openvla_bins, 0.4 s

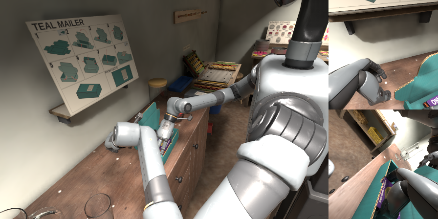R -3 187 907, -17 82 55, -41 44 -80, 96, tips 17 -13 121, 29 104 124, 6 105 124, -18 105 121. L -167 150 760, 22 53 82, 93 15 -35, 32, tips 17 -23 123, 26 -72 124, 6 -72 124, -15 -72 121. Base. Camera 626, -4 -87 -49

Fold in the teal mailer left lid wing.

128 129 129 128 128 128 229 128 131 128 128 128 128 128 128 128 128 128 128 137 121 145 134 129 125 85 128 128 128 128 128 128 128 128 128 128 129 128 128 128 128
